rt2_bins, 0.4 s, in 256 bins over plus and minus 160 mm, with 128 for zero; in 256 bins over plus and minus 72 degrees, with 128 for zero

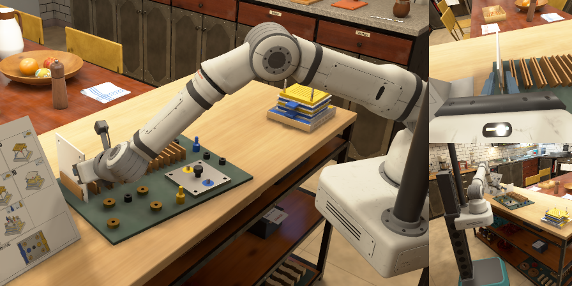R 408 705 103, 81 30 -50, 35 -94 0, 24. Base. Camera -692 854 775, 80 -36 -48, -38 -92 5

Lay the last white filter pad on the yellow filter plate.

0 128 128 128 128 128 128 255 128 128 128
